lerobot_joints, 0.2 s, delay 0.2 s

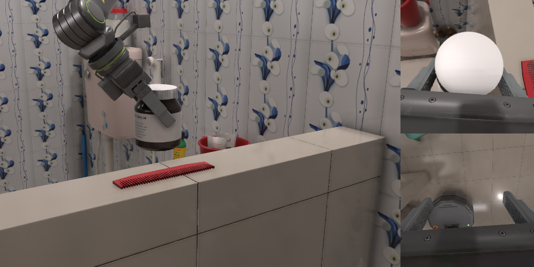R joints 48 11 67 13 -114 8, 641 -234 1019, 0 0 -100, 0 -100 0, 110. L joints -29 89 132 37 -90 -57, 300 568 1064, 12 63 -77, 98 -19 -1, 85. Torso joints 836. Camera 1009 156 1244, -79 56 -26, 58 82 1
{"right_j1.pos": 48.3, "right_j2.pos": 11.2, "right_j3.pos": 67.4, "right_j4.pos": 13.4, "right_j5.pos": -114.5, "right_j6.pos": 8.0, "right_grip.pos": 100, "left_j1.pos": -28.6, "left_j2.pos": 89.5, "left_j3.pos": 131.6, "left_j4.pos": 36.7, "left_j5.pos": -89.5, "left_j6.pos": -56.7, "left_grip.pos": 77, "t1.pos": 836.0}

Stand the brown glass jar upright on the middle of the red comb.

{"right_j1.pos": 48.2, "right_j2.pos": 11.2, "right_j3.pos": 67.6, "right_j4.pos": 13.4, "right_j5.pos": -114.5, "right_j6.pos": 8.0, "right_grip.pos": 100, "left_j1.pos": -15.5, "left_j2.pos": 84.7, "left_j3.pos": 134.0, "left_j4.pos": 36.9, "left_j5.pos": -91.7, "left_j6.pos": -76.2, "left_grip.pos": 66, "t1.pos": 836.2}
